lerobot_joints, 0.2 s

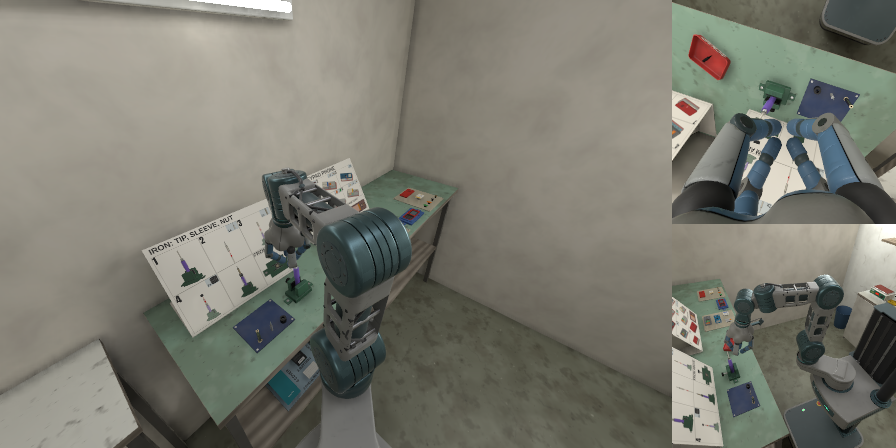R joints 47 -34 -13 115 9 63 -85, 482 -226 237, 22 -12 -97, 45 89 -1, 17, tips 0 -18 158, 18 0 158, 0 18 158, -18 0 158. Torso joints 592. Base. Camera -1 98 733, 56 -61 -56, -74 -68 0
{"j1.pos": 47.3, "j2.pos": -34.1, "j3.pos": -12.8, "j4.pos": 115.3, "j5.pos": 8.9, "j6.pos": 63.4, "j7.pos": -85.0, "grip.pos": 11, "thumb_x.pos": 0.0, "thumb_y.pos": -17.9, "thumb_z.pos": 157.8, "index_x.pos": 18.5, "index_y.pos": 0.0, "index_z.pos": 157.7, "middle_x.pos": 0.0, "middle_y.pos": 18.1, "middle_z.pos": 157.6, "ring_x.pos": -18.1, "ring_y.pos": 0.0, "ring_z.pos": 158.0, "t1.pos": 591.8, "forward.pos": 0.0, "left.pos": 0.0, "turn_left.pos": 0.0}

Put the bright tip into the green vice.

{"j1.pos": 42.7, "j2.pos": -34.6, "j3.pos": -12.5, "j4.pos": 117.9, "j5.pos": 5.9, "j6.pos": 65.9, "j7.pos": -71.3, "grip.pos": 11, "thumb_x.pos": 0.0, "thumb_y.pos": -17.8, "thumb_z.pos": 157.8, "index_x.pos": 18.8, "index_y.pos": 0.0, "index_z.pos": 157.7, "middle_x.pos": 0.0, "middle_y.pos": 18.0, "middle_z.pos": 157.6, "ring_x.pos": -18.5, "ring_y.pos": 0.0, "ring_z.pos": 158.0, "t1.pos": 591.8, "forward.pos": 0.0, "left.pos": 0.0, "turn_left.pos": 0.0}
